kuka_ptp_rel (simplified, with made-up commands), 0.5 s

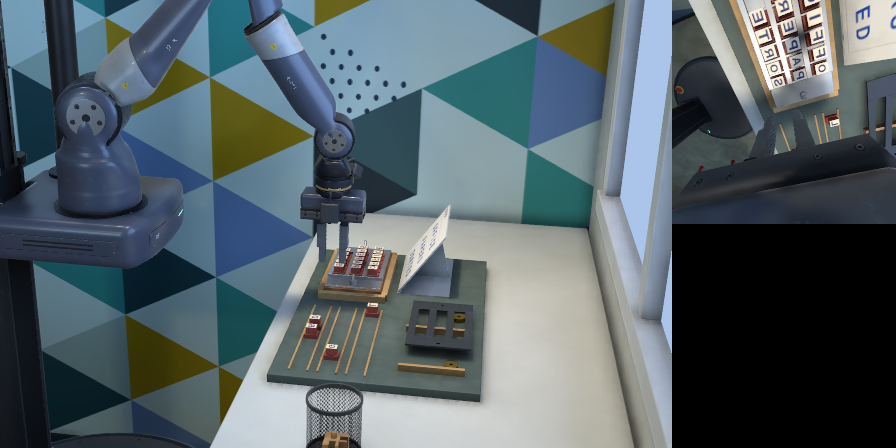R joints -9 49 98 0 33 -81, 467 66 98, 0 0 -100, 100 0 0, 25. Torso joints 531. Base. Camera 736 -1555 785, -15 92 -36, 99 17 2

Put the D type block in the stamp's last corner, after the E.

PTP_REL {A1 16.45, A2 2.16, A3 0.87, A4 0.91, A5 -3.00, A6 -17.30}
